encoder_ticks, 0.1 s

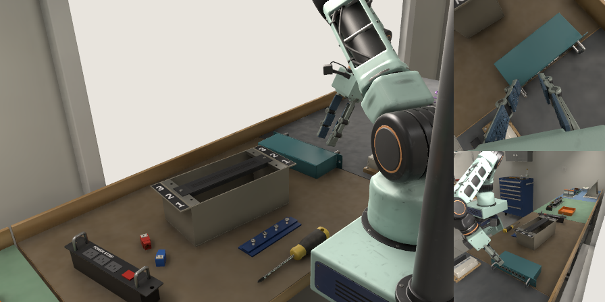R joints 26 57 -41 79 57 78 32, 466 -350 84, 21 37 -91, 92 -40 5, 43. Torso joints 393. Base. Camera -281 625 639, 70 -57 -44, -65 -75 -6
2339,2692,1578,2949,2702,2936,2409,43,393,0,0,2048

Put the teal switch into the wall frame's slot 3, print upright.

2394,2765,1589,2791,2638,3062,2310,34,395,0,0,2048
